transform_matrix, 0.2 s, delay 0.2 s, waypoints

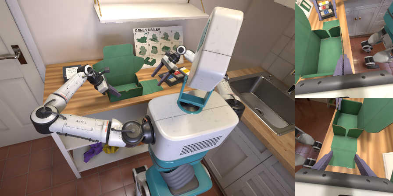R 531 -65 55, -4 57 -82, 100 8 1, 89. L 440 217 58, 5 -62 -79, -100 -7 -1, 3. Base. Camera -276 339 767, 65 -29 -71, -32 -94 9
right matrix: -0.068 0.997 -0.036 0.531 0.816 0.076 0.573 -0.065 0.574 0.009 -0.819 0.055; gripper: 0.089
left matrix: 0.051 -0.997 0.053 0.440 -0.785 -0.073 -0.615 0.217 0.618 -0.011 -0.786 0.058; gripper: 0.003
base: 0.000 0.000 0.000

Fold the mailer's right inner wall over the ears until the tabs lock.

right matrix: -0.059 0.997 -0.044 0.536 0.818 0.074 0.570 -0.136 0.572 -0.002 -0.820 0.030; gripper: 0.080
left matrix: 0.053 -0.997 0.050 0.440 -0.749 -0.073 -0.658 0.220 0.660 -0.003 -0.751 0.060; gripper: 0.000
